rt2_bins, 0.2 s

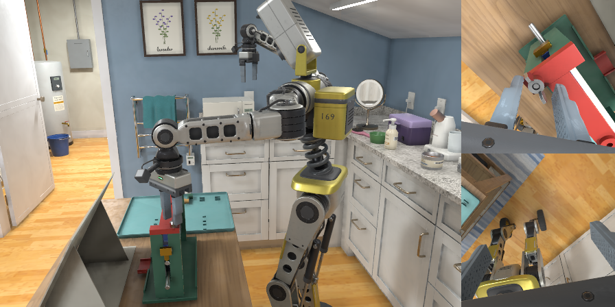R 380 -238 482, 0 0 -100, 0 -100 0, 110. L 159 676 235, 0 0 -100, 95 -30 0, 33. Base. Camera -360 1332 635, 46 -84 -28, -88 -47 -2

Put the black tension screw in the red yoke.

0 128 128 128 128 128 128 0 130 125 138 128 128 129 180 128 128 128
